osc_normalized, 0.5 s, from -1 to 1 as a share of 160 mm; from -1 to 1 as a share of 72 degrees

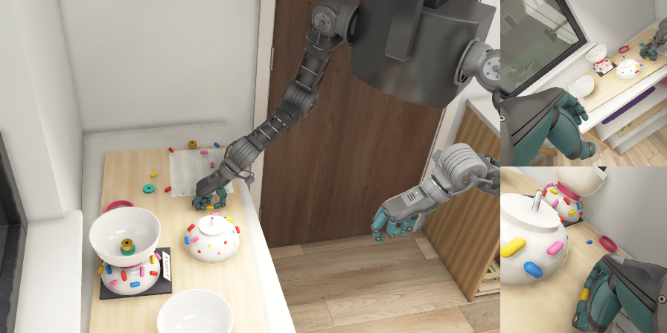R 498 -332 11, 2 -1 -100, 81 -58 2, 12, tips 17 27 106, 18 65 107, 6 43 73, -10 40 64. L 518 242 313, 0 0 -100, -77 64 0, 40, tips 15 -19 125, 23 -74 125, 6 -74 125, -10 -40 66. Base. Camera 1408 492 1183, -62 -46 -63, -62 78 4

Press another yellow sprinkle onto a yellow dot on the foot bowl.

[-0.001, 0.001, 0.041, 0.000, 0.000, 0.000, 0.81, 0.000, 0.009, -0.004, 0.006, -0.015, -0.005, 0.000, 0.000, -0.015, 0.000, 0.007, -0.009, 0.000, 0.000, 0.000, 0.000, 0.000, 0.000, 0.17, 0.000, 0.000, 0.000, 0.000, 0.000, 0.000, 0.000, 0.000, 0.000, 0.000, 0.000, 0.000, 0.000, 0.000, 0.000]
